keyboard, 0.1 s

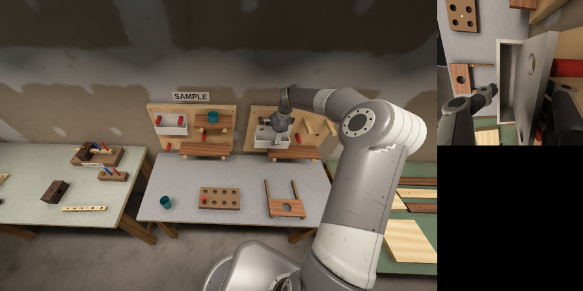R 296 678 627, 1 99 11, 3 -11 99, 48, tips 0 -36 175, 30 34 178, 0 35 178, -30 35 178. Base. Head 28 50. Camera 1045, 0 77 64, 100 0 0

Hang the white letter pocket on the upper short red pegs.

> w2 x15
